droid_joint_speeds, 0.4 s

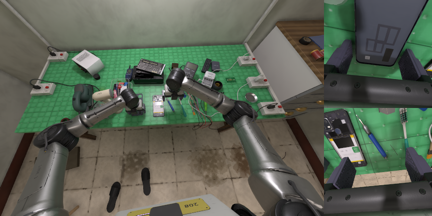R joints 55 26 -61 96 59 -103 62, 526 -119 96, 0 0 -100, -8 -100 0, 94. L joints 59 29 -80 93 63 -85 59, 508 113 12, 0 0 -100, -6 -100 0, 87. Torso joints 263. Camera 218 -9 668, 40 -6 -92, -15 -99 0

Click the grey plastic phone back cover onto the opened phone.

[0.00, 0.00, 0.00, 0.00, 0.00, 0.00, 0.00, 0.01, 0.00, 0.00, 0.00, 0.00, -0.01, 0.00, 0.01, 0.14, 0.000]
